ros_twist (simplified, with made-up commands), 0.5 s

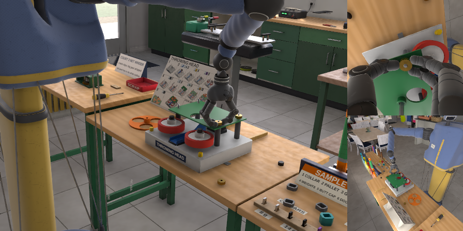R 545 -388 916, 0 -1 -100, -95 31 0, 19, tips 0 -23 158, 15 20 160, -15 18 160. Base. Camera -515 -1518 1548, 55 75 -36, 81 -58 3

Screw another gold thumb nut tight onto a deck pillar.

twist: {linear: {x: 0.003, y: -0.003, z: -0.001}, angular: {x: 0.00, y: -0.01, z: -1.72}}
gripper: {position: 0.000}
thumb: {thumb_x: 0.000, thumb_y: 0.025, thumb_z: -0.015}
index: {index_x: 0.000, index_y: -0.020, index_z: -0.010}
middle: {middle_x: 0.000, middle_y: -0.017, middle_z: -0.009}
cmd_vel: {linear: {x: 0.000, y: 0.000}, angular: {z: 0.000}}
